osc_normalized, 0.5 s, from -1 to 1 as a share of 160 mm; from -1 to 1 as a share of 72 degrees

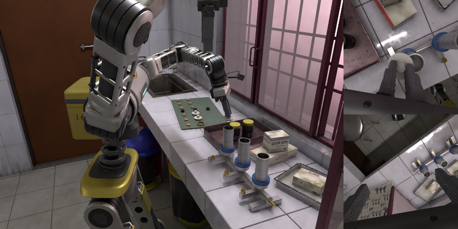R 303 -157 1396, 0 0 -100, 0 100 0, 110. L 413 207 1051, 28 -7 -96, -25 -97 0, 15. Base. Camera 267 -850 1506, -7 91 -40, 100 6 -4

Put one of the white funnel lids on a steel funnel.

[0.000, 0.000, 0.000, 0.000, 0.000, 0.000, -1.00, 0.214, -0.722, 0.040, 0.000, -0.003, -0.096, 0.82, 0.000, 0.000, 0.000]
